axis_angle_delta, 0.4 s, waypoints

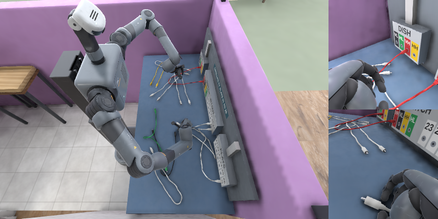R 457 -95 -2, -35 21 -91, 66 75 -8, 8, tips 18 29 107, 26 64 108, 6 44 75, -13 40 67. L 481 262 137, 39 -13 -91, -12 -99 9, 6, tips 18 -31 107, 25 -62 109, 6 -44 75, -13 -40 67. Base. Camera 372 -569 984, -3 53 -85, 100 -1 -4

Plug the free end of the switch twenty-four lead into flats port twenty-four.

right position: -0.1 0.0 0.4; rotation: 0.49 0.48 -0.72 0.1; gripper: 0.0; thumb: 0.1 1.5 -0.5; index: -0.1 -1.4 -0.6; middle: 0.0 0.0 -0.5; ring: 0.0 0.0 -0.5
left position: 0.0 0.0 0.0; thumb: 0.0 0.0 0.0; index: 0.0 0.0 0.0; middle: 0.0 0.0 0.0; ring: 0.0 0.0 0.0
base: 0.0 0.0 0.0
